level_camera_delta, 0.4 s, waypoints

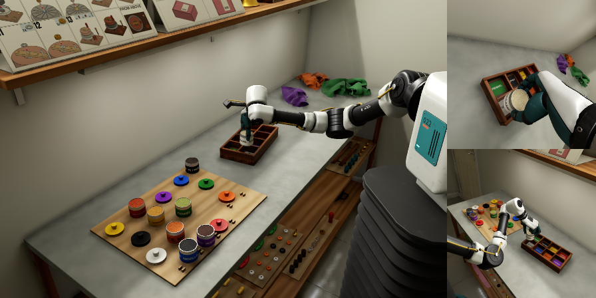R 84 665 1290, -1 100 1, -10 -1 100, 47, tips 15 13 124, 24 76 125, 6 76 125, -10 43 56, -22 42 51. Base. Camera 792, -1 50 87, 100 1 0

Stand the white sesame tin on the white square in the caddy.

R510499512500504500486t500516498i499493499m500492498r500500500l500500500
